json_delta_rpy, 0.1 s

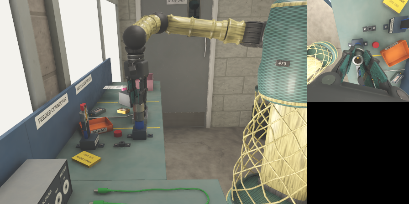R 811 -283 171, -1 0 -100, 45 -89 0, 26. Base. Camera 1304 413 449, -60 -73 -33, -77 64 -3

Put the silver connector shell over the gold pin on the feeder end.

{"arm": {"rotation": {"roll": 0.0, "pitch": 0.0, "yaw": -11.1}, "grip": 0.00}}
